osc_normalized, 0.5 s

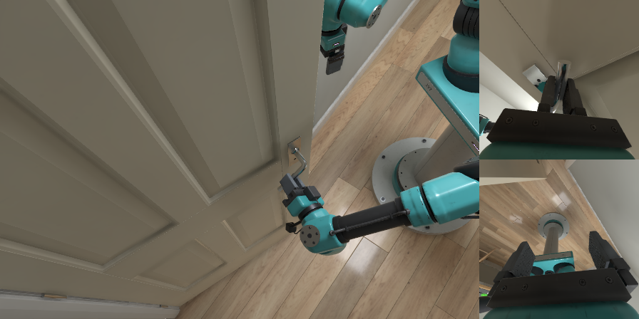R 569 -203 1143, 0 0 -100, 0 -100 0, 94. L 777 30 978, 11 -99 -10, 71 1 70, 17. Camera 907 357 1907, -2 -43 -90, -92 35 -14

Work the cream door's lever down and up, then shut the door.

[0.000, -0.001, 0.000, 0.000, 0.000, 0.000, -1.00, 0.083, 0.011, 0.121, 0.099, -0.502, 0.007, 0.99]
